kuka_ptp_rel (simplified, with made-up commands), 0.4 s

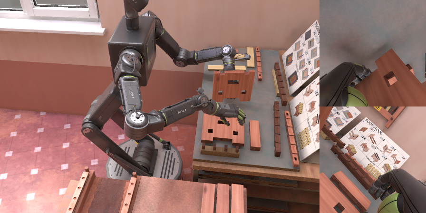R joints 61 72 -72 118 40 -38 48, 520 -264 940, 33 10 -94, 90 28 34, 37, tips 15 21 124, 21 73 126, 4 72 125, -12 73 121, -28 75 109. L joints 32 13 -17 87 68 -87 124, 526 18 907, 13 -99 0, 1 0 100, 91, tips 15 5 125, 21 -101 125, 4 -101 125, -12 -101 121, -28 -95 107. Torso joints 407. Base. Camera 419 -1382 1972, -16 74 -65, 98 17 -4

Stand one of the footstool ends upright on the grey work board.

R: PTP_REL {A1 -0.01, A2 -0.10, A3 -0.01, A4 -0.03, A5 -0.07, A6 -0.07, A7 0.03}
L: PTP_REL {A1 -0.67, A2 1.29, A3 -4.48, A4 2.34, A5 0.85, A6 3.80, A7 2.94}
L: GRIP(76.1)
L: SET_thumb({thumb_x 1.8, thumb_y 1.3, thumb_z 0.1})
L: SET_middle({middle_x -0.4, middle_y 1.0, middle_z -1.0})
L: SET_ring({ring_x -0.5, ring_y 1.2, ring_z 0.7})
